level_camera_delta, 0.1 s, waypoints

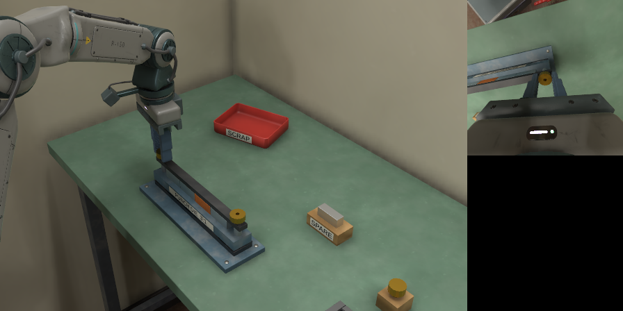R -154 636 941, 0 100 0, -49 0 87, 27. Camera 730, -1 57 82, 100 2 0

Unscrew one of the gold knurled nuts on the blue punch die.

R501501499500418500494
